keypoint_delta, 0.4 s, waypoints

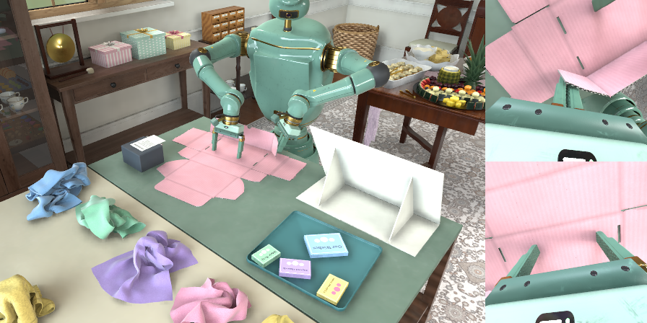R -58 828 1451, -11 98 -19, -85 0 52, 110. L 153 798 1428, -32 95 2, -25 -10 96, 4. Base. Camera 1625, 0 52 86, 100 -1 0

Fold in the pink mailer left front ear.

R499512500506501500497500504 L447492499491485552513502558 B500500500
